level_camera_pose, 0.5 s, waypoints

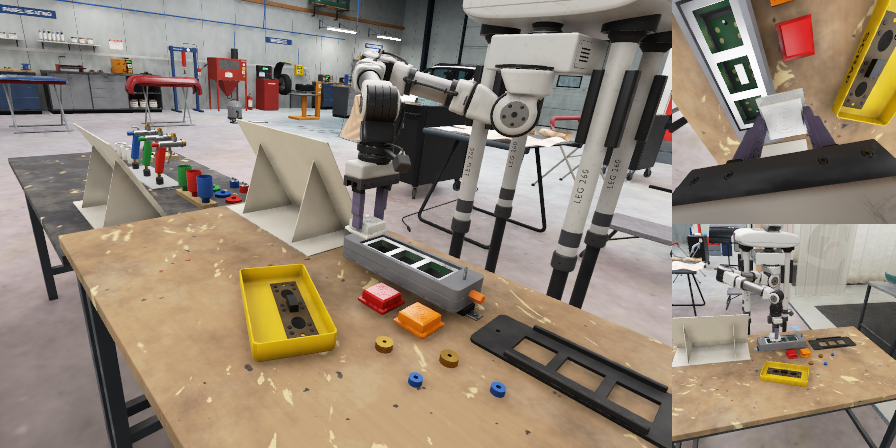R 81 272 752, -1 100 -1, -74 -1 -67, 51. Base. Camera 407, 2 36 93, 100 -6 0
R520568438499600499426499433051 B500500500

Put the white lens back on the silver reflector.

R531578450500600500426500433045
